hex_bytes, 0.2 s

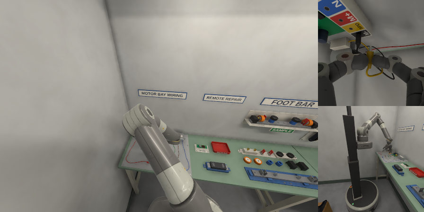R -58 806 555, -57 73 37, -57 -3 -82, 4, tips 0 -16 158, 30 103 172, 0 11 161, -30 102 173. Base. Camera 1741, 0 60 80, 100 0 0

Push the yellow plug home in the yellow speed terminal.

8247098518085FA794FFF80080D7FA8008008008007E67F4800800800800800800
